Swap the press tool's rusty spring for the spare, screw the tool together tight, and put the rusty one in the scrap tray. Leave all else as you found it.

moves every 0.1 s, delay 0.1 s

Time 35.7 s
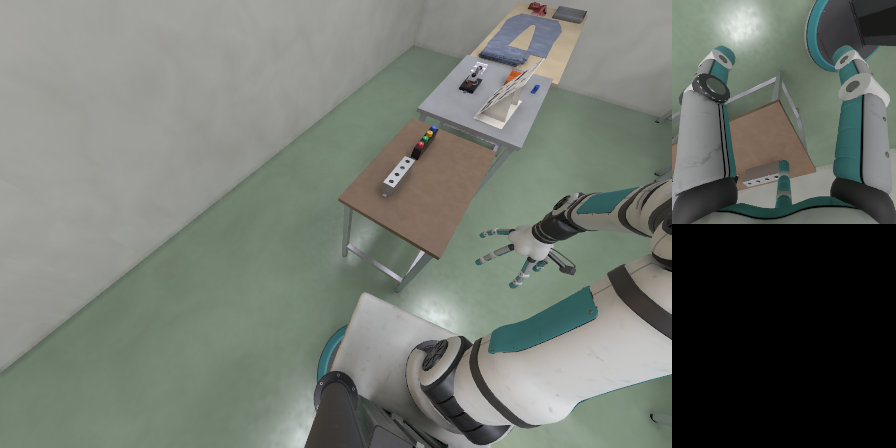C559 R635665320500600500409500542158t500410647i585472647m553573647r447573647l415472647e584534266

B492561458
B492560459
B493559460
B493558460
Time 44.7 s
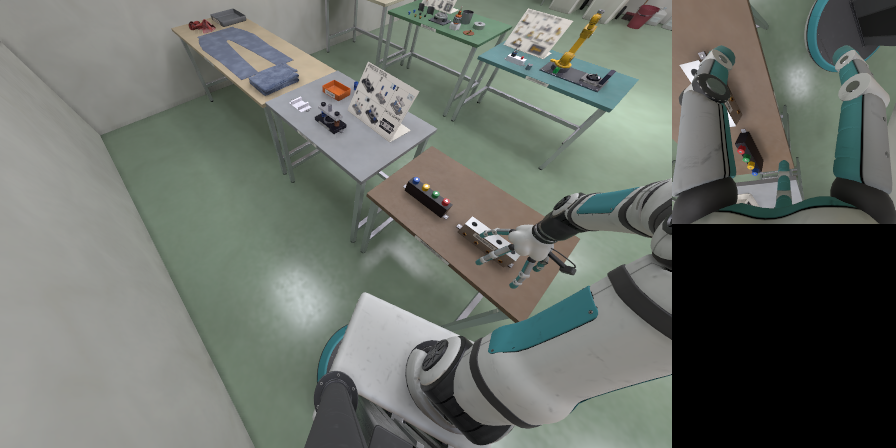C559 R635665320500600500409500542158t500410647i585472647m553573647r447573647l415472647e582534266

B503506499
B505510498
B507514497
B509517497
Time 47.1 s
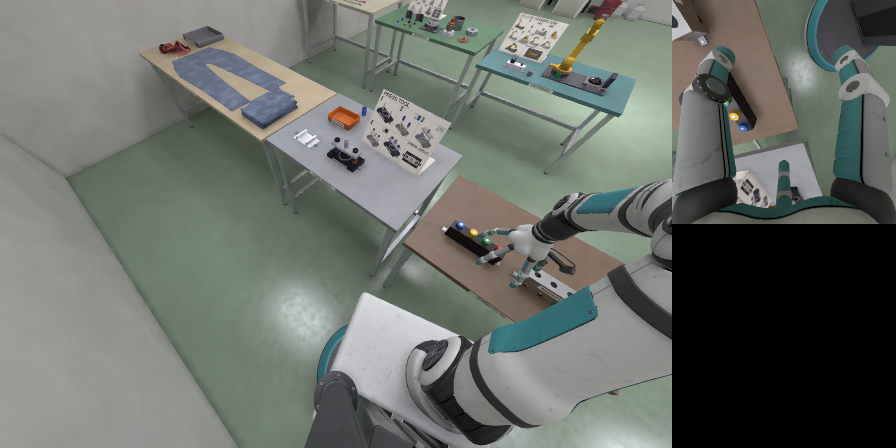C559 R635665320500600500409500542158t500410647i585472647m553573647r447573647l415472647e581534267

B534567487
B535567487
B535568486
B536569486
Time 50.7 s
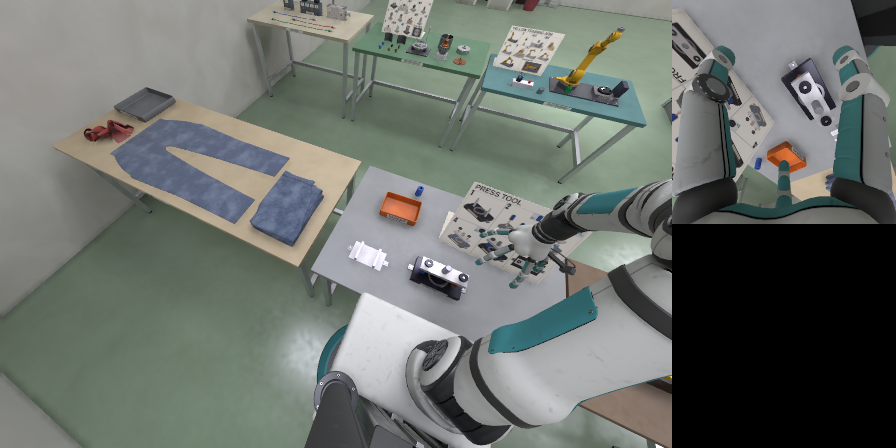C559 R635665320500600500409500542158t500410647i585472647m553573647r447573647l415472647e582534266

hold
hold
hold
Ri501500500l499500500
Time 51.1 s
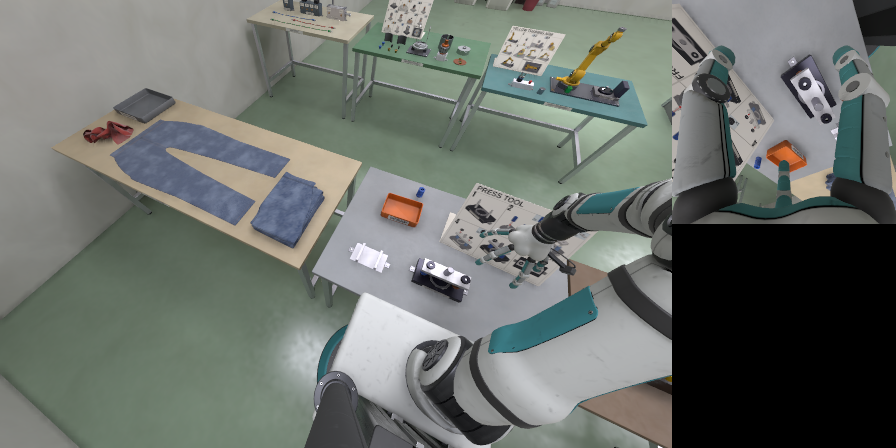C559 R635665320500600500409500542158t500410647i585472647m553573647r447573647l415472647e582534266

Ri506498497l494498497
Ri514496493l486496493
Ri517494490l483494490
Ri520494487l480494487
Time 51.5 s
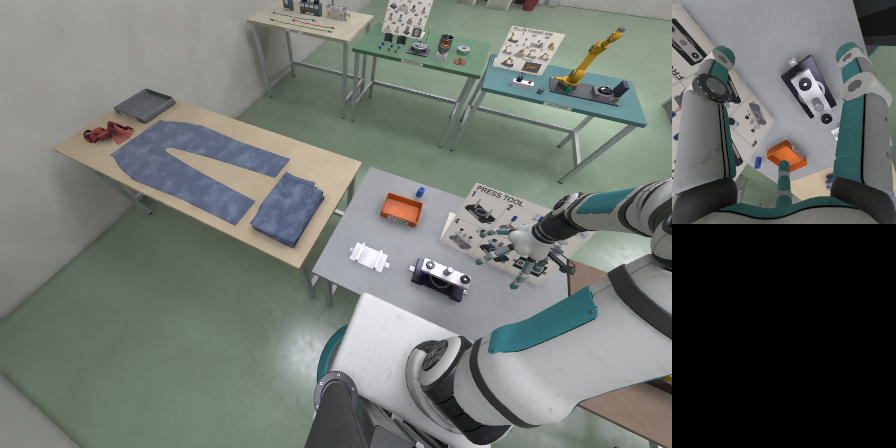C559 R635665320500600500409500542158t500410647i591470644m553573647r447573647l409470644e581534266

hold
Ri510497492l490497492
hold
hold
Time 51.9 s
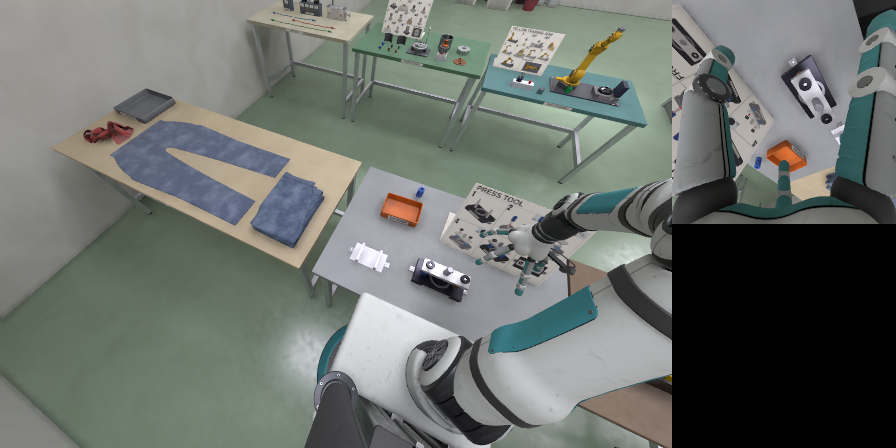C559 R635665320500600500409500542158t500410647i611464631m553573647r447573647l389464631e581534266

R497501499500502500500t500502500m499498500r501498500
R493503500500505500500t500506500m497495500r503495500
R488506501500515500500t500509500m495493500r505493500
R486507502500525500500t500510500m494492500r506492500
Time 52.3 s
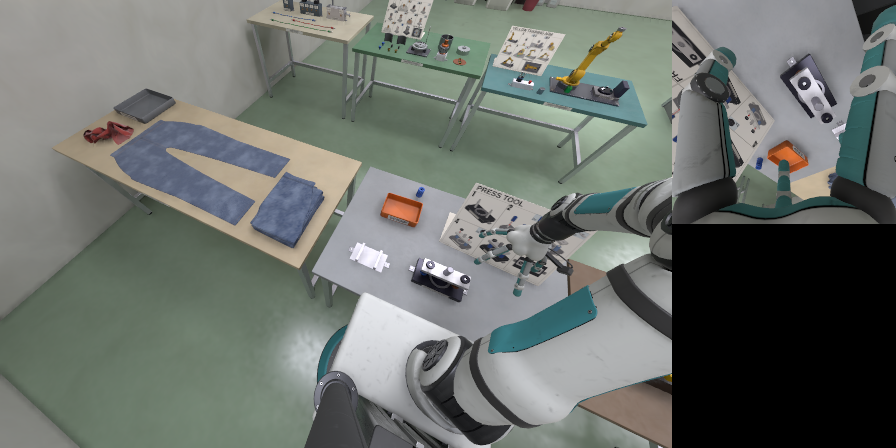C559 R634666320500600500411500545158t500413647i612464630m551570647r449570647l388464630e581534267

R486507502500534500500t500510500m494492500r506492500
R487506502500539500500t500507500m494492500r506492500
R488506501500541500500t500505500m494491500r506491500
R489506501500541500500t500505500m494491500r506491500
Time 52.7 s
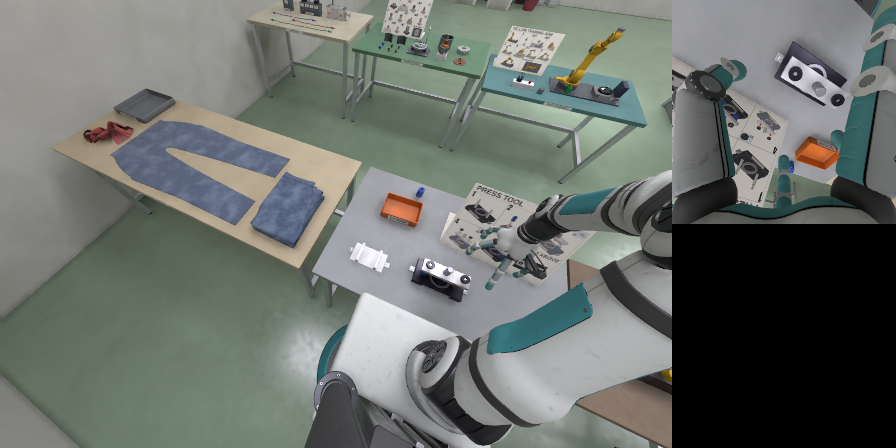C559 R628669322500600499440501580133t500425647i612464630m544560647r456560647l388464630e580534268

R489506501500541500500t500506500m493491500r507491500
R489505501501541500500t500507500m493491500r507491500
R489505501501541500500t500508500m493491500r507491500
R489506501500541500500t500508500m493491500r507491500
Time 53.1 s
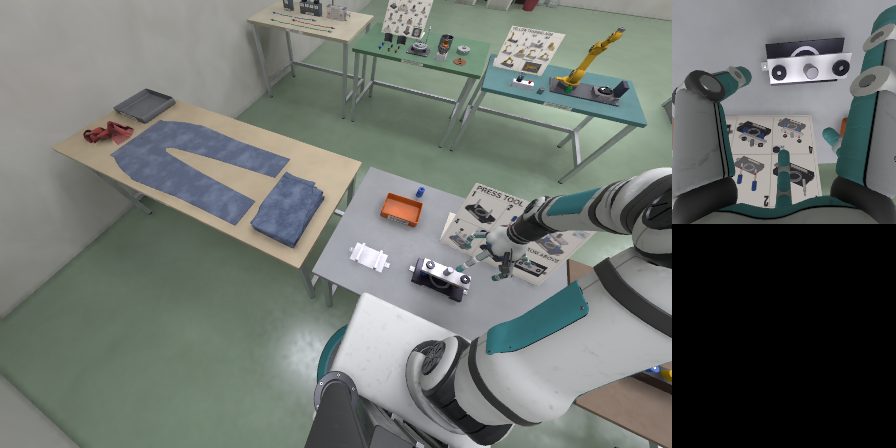C559 R623672322500600500497500600111t500432647i612464630m536549647r464549647l388464630e579534269

R488506501500541500500t500508500m493491500r507491500
R489506501500542500500t500508500m493491500r507491500
R489505501500542500500t500508500m493490500r507490500
R489506501500541500500t500509500m493490500r507490500
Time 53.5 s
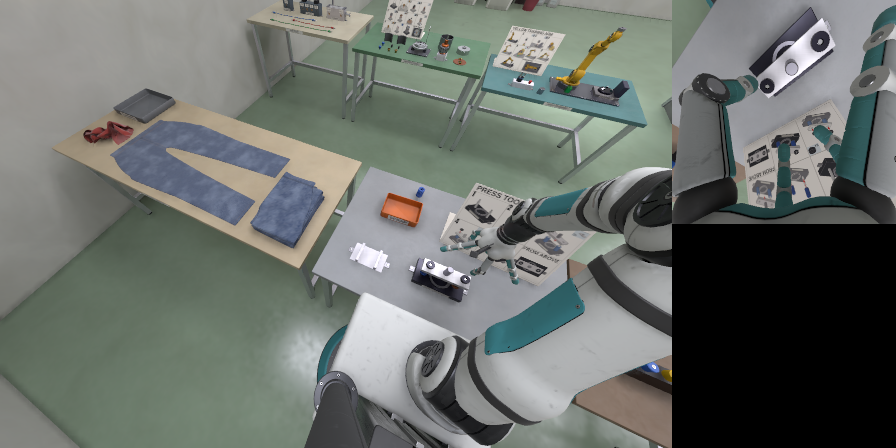C559 R619674323500600500555500584086t500442647i612464630m528539647r472539647l388464630e578535271

R489506501501541500500t500510500m493490500r507490500
R489506501501541500500t500511500m497495500r503495500
R489505501500541500500t500511499m496495499r504495499
R489505501500541500500t500511499
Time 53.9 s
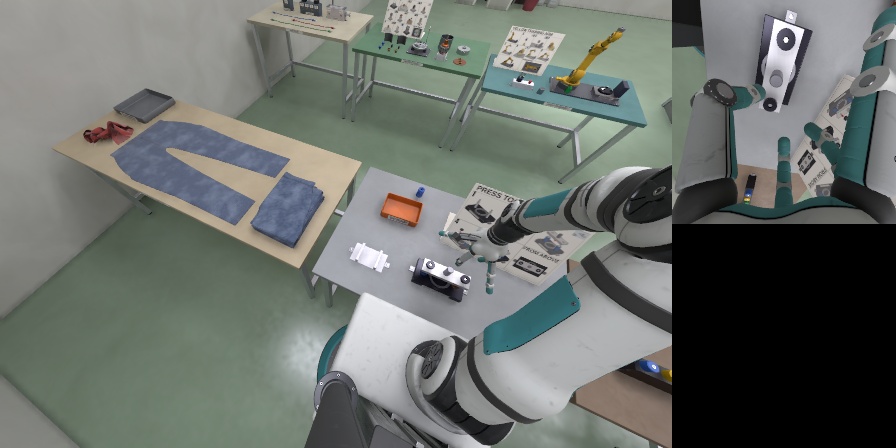C559 R614677324500600500593500537061t500454647i612464630m520528647r480528647l388464630e578535272

R489505501500541500500t500511500
R489505501501541500500t500508497i499500500m495493497r505493497l501500500
R489506501501541500500t500499500i500500499m500499500r500499500l500500499
R489506501500541500500t500500501
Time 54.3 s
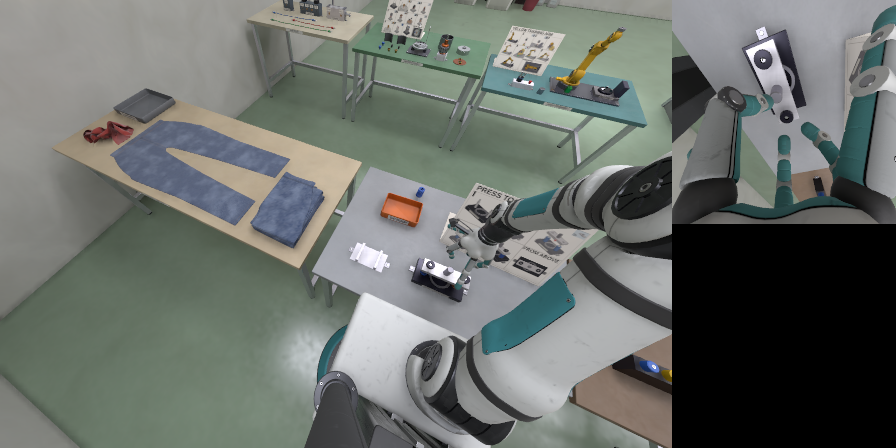C559 R609680325500600500597500478046t500468646i612464630m517524646r483524646l388464630e577536274

R489506501500542500500t500505499i502499498m498497499r502497499l498499498
R489505501500542500500t500519492i501500499m491487493r509487493l499500499
R488505501501541500500t500500501i504499496m501502501r499502501l496499496
R489506501501541500500t500495503
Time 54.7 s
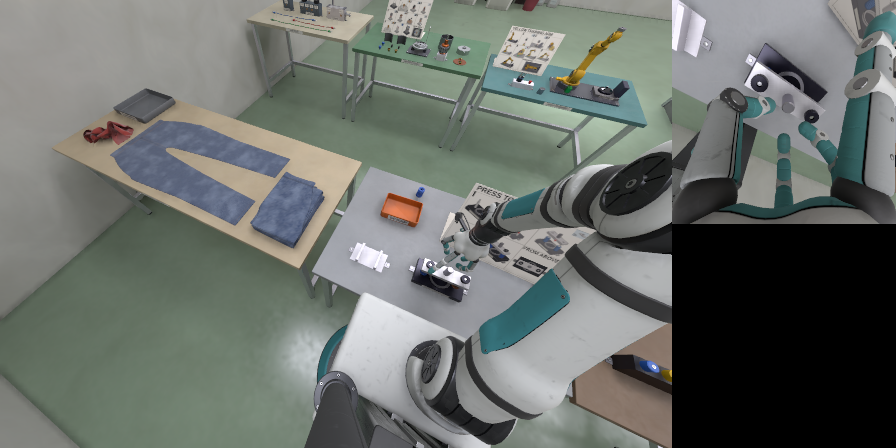C559 R604683326500600499567499425034t500474644i609465633m514520644r486520644l391465633e576536276

R489506501500541500500i502499498
R488506502500540500500i502499498l498499498
R487507502501537500500
R486507501501532500500
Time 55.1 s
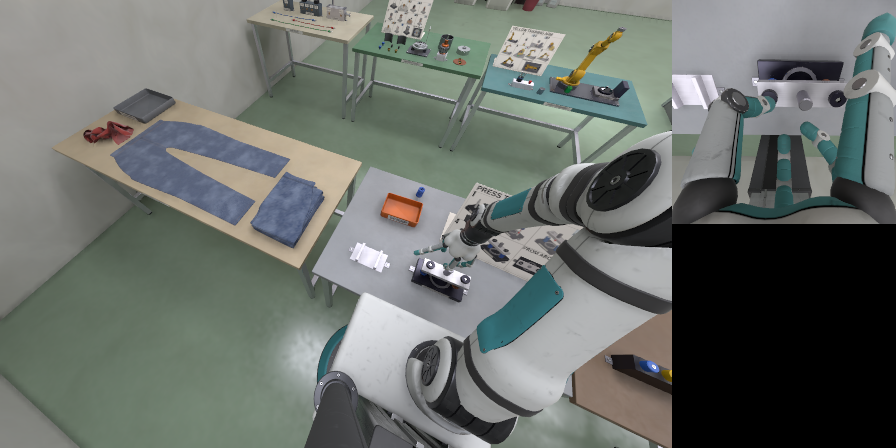C559 R599686328500600500513500401045t500469647i608465634m518525647r482525647l391465633e575537279

R488506501500520500500
R491504501500509500500i504499496l496499496
R496502500l494498494
R499500498i503499498l495498495
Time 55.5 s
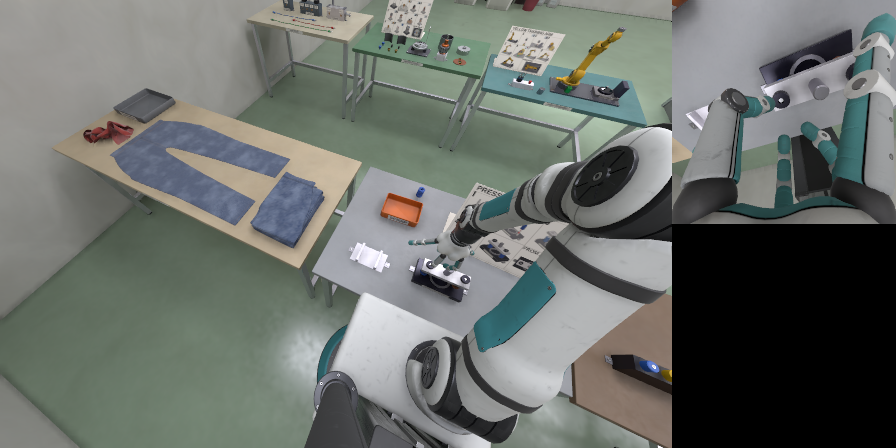C559 R594688329501600500481500402046t500469647i608465634m518525647r482525647l392465634e573538281

hold
Ri504499496l498499498
Ri504499496l498499498
Ri503499497
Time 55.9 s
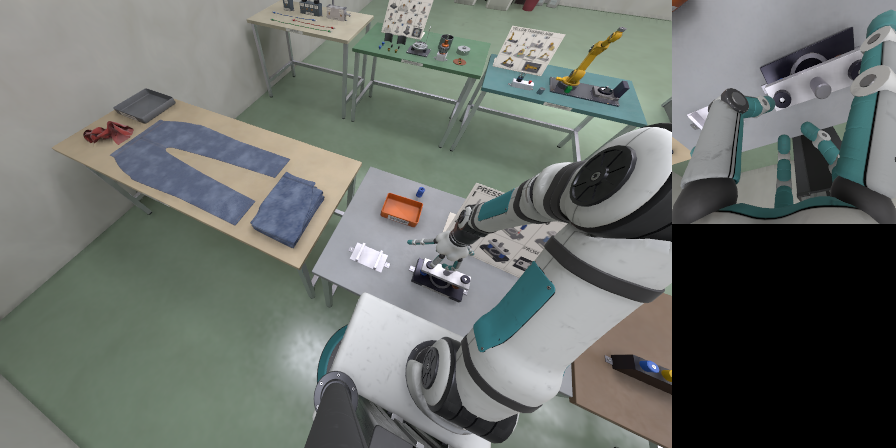C559 R594689329501600500481500402046t500469647i610465632m518525647r482525647l391464632e573538281

Rl496499496
R501498498
hold
R500499498l497499498
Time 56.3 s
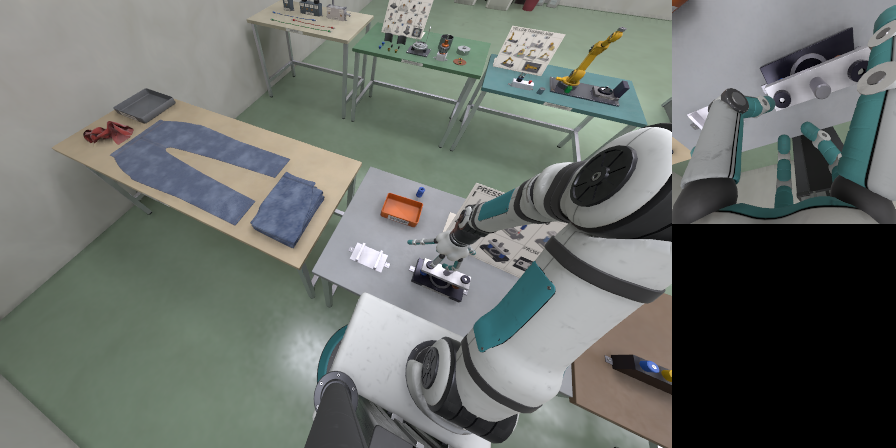C559 R594688329500600500481500402046t500469647i613464629m518525647r482525647l391464632e573538281

hold
Rl497499497
R500502498
R499507498
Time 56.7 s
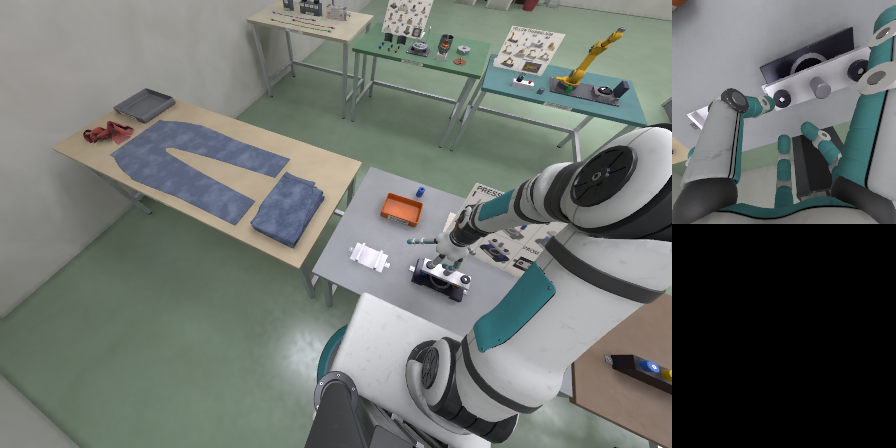C559 R594689329500600500481500402046t500469647i613464629m518525647r482525647l388464630e573538281

R499515499
R499523500
R499528499
R499528499
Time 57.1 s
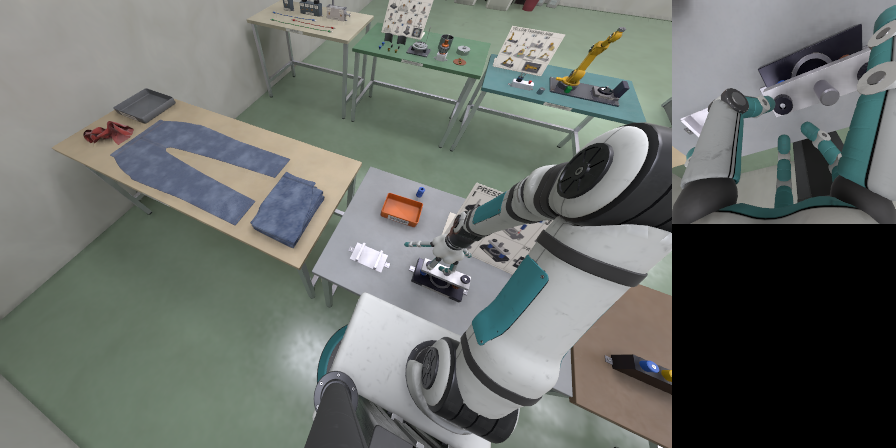C559 R593696329500600500481500402046t500469647i613464629m518525647r482525647l387463629e575541286

R500524499t500504500m498497500r502497500
R500517498t500507500m496494500r504494500
R500509498t500510500m494492500r506492500
Rt500508500m495493500r505493500
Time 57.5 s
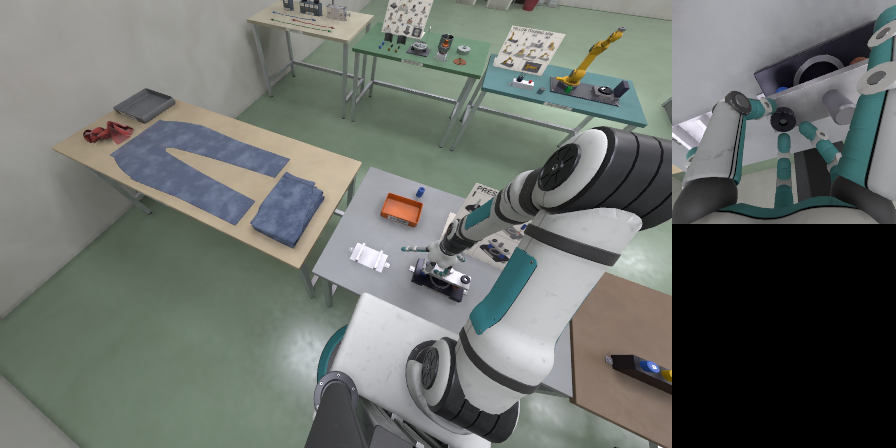C559 R593706328500600500481500402037t500474647i613464629m516522647r484522647l387463629e578548294

Rt500509496i498500502m495493496r505493496l502501502
Rt500518489i495501504m491487491r509487491l505502505
Rt500528480i494502505m485480484r515480484l506502505
Rt500529478i494502505m485479483r515479483l506502505
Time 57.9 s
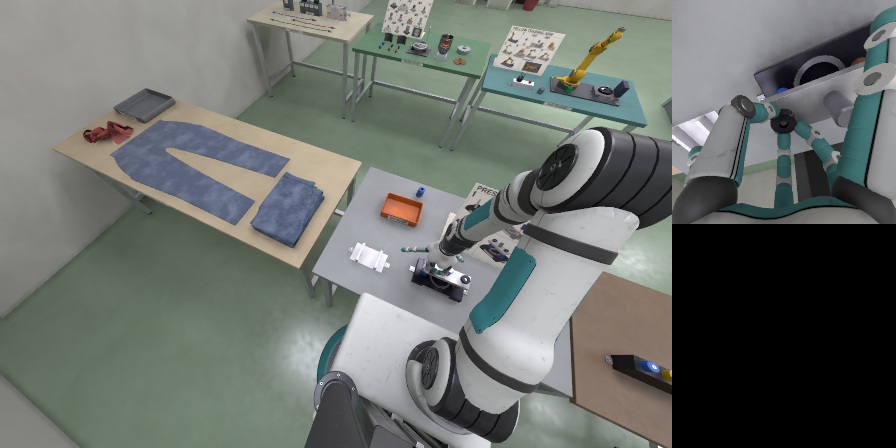C559 R593706329500600500481500402025t500479646i610464632m512517645r488517646l390464632e579549294

Rt500529479i494502505m485478483r515478483l506502505
Rt500529480i494502505l506502505
Ri494502504l506502504
R501498498500493501500i494502504l505501503
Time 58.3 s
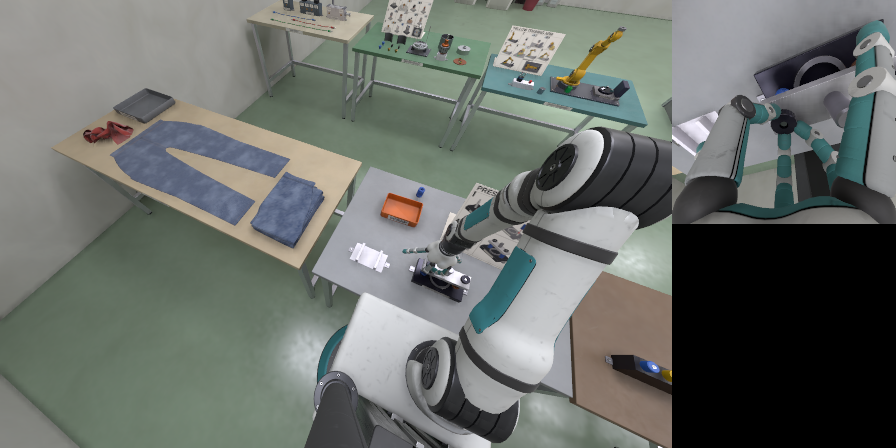C559 R593706328500600500481500402024t500480645i603467637m512517645r488517645l397467638e579549294

R501498498500479501500i494502504l503501502
R500498498500465500500i493502504l505502503
R500498498500454500500i493502504m488477484r518479483l505502503
R499498498500448500500m492476485r521481483l504501502
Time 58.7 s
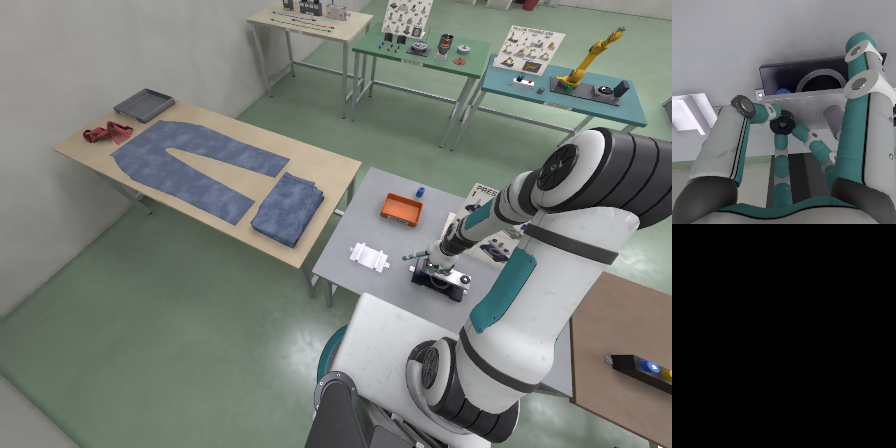C559 R593707329500600500516500401025t500480645i595469642m507518645r484514645l403469641e579549294

R499498498500446500500i495502502m493475485l503501502
R499498497500445500500l503501502
R500498498500445500500m487477484r516479483
R501498499500446500500m484478483r514478484l501500500
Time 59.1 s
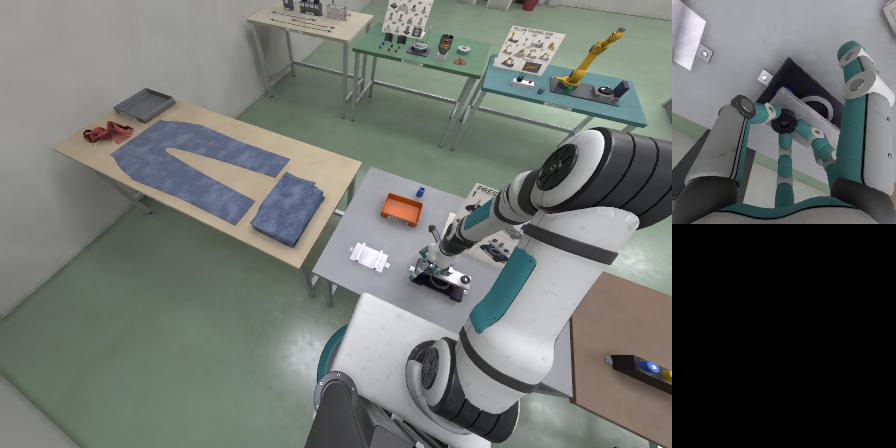C559 R593706328500600500581500442024t500480645i589471645m514516646r490517645l407470644e579549294

R501498499500446501500
R501498499500446501500
R500498498500447500500l502501501
R500498498500447500500
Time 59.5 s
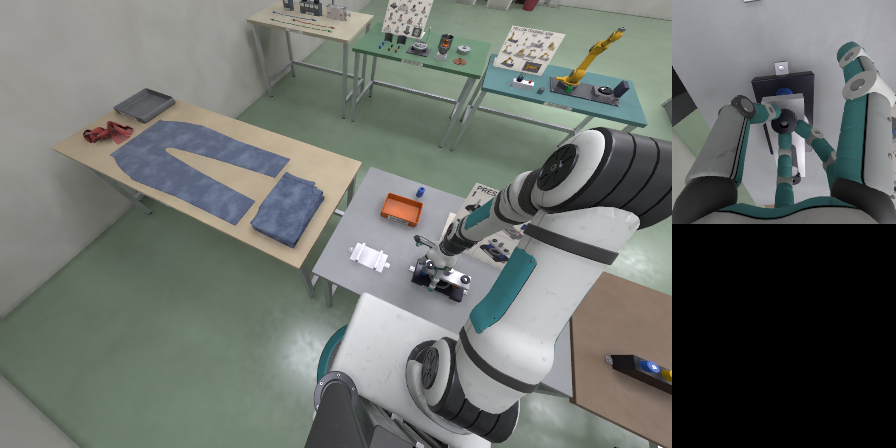C559 R593706329500600500599500517024t500480645i589471645m512516646r489517645l408470644e579549294

R500498498500446500500
R500498498500446501500
R500498498500447501500
R500498498500447500500r514477483l501500500
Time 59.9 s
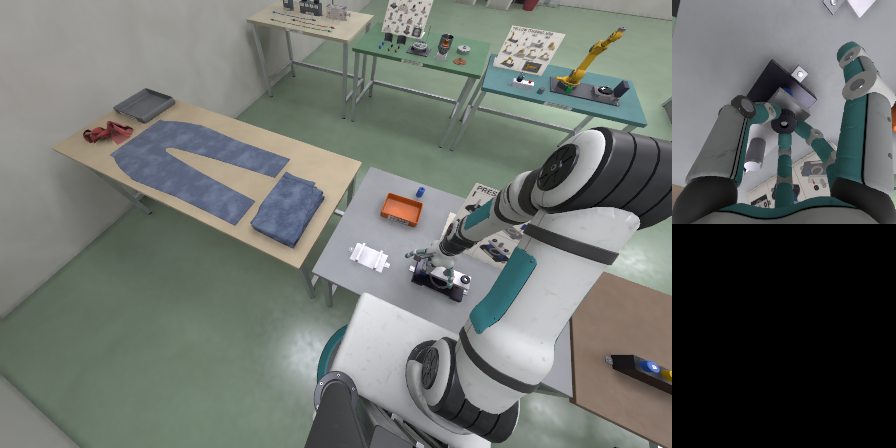C559 R593706328500600500557500582024t500480645i589471645m512517646r489517646l409471645e579549294

R500498498500446500500
R500498498500446500500
R501498498500447500500
R501498498500447500500
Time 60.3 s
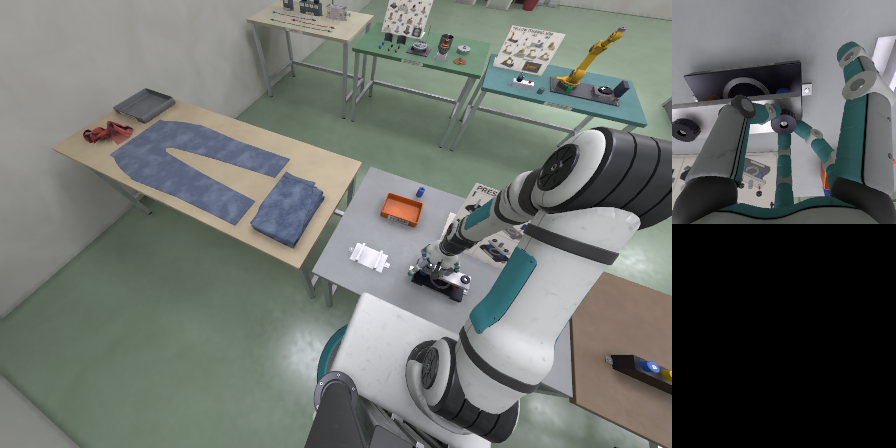C559 R593706329500600500483500598024t500480645i589471645m512517646r489517646l411471645e579548294

R500498498500446500500
R500498498500446500500
R501498498500446500500
R501498498500447500500
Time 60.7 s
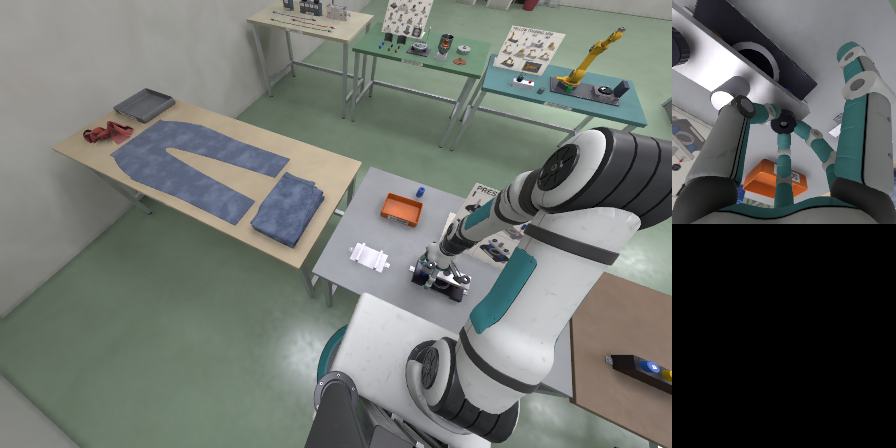C559 R593706329500600500418500557024t500480645i589471645m511517646r488517646l411471645e579548294

R501498498500447499500m487476483
R501498498500446499500
R500498498500446500500
R501498498500447500500
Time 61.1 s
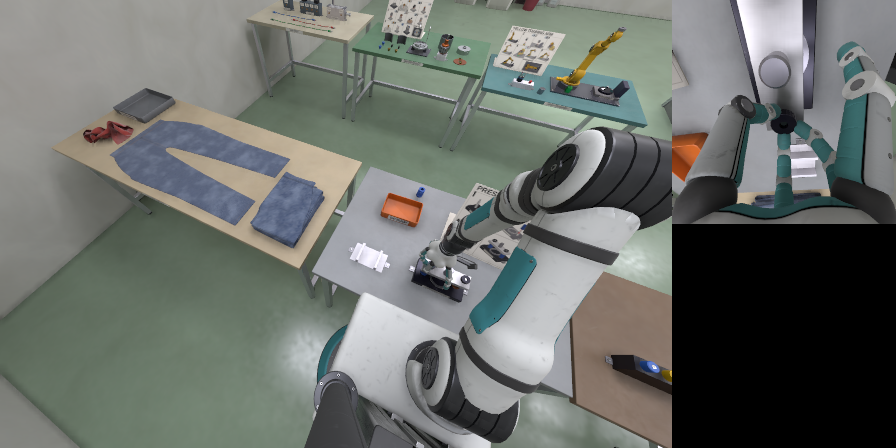C559 R593706328500600500402500482024t500480645i589471645m512517646r488517646l411471645e579548294

R501498498500449500500t500520489m491484490r510485490
R500498498500456500500t500505498m498496498r503496498
R501498498500467500500t500500499m500501500r500501500
R501499499500483500500t500500499r500501500
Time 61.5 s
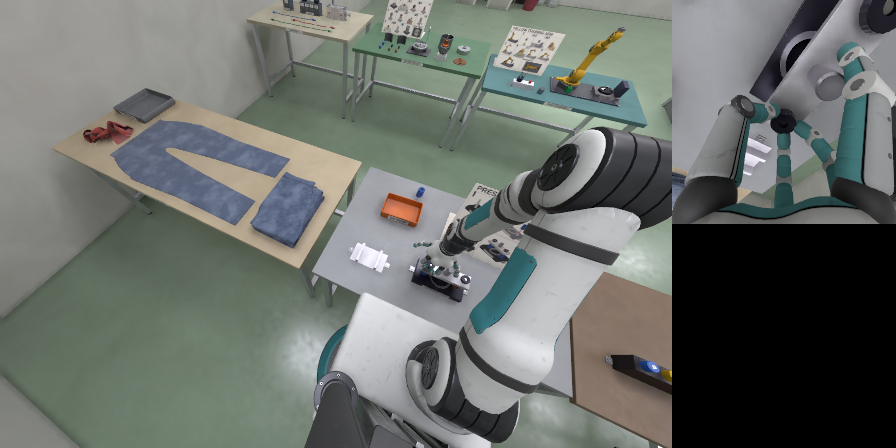C559 R593706328500600500436500423026t500478646i589471645m512517646r487517646l411471645e579548294

R501499499500495500500t500500499m501500500r500501500
Rm501500499
Rt500497500i502499499m503503500r498503500l498500499
Rt500494500i510497495m505506500r496506500l489497494
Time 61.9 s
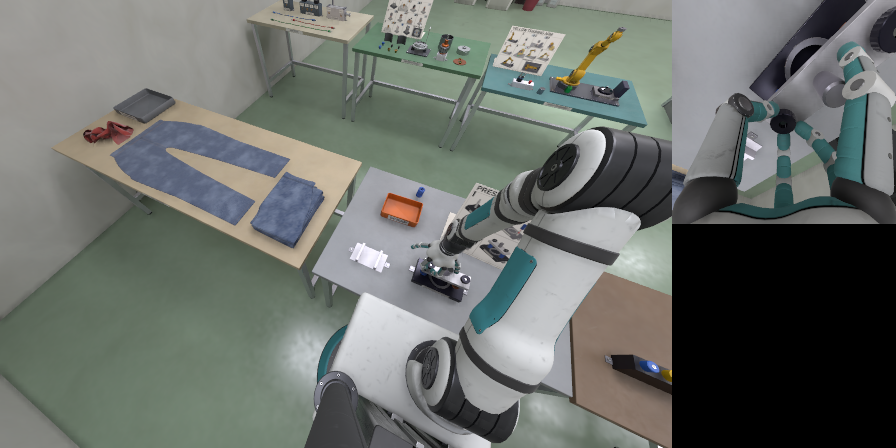C559 R593706329500600500443500418030t500477646i589471645m512519646r486518646l410471645e579548294

Rt500493501i513496492l485495491
Rt500496501i516495490m503503501l485495490
Ri514495490r499501500l487495490
Ri510496492l491497493
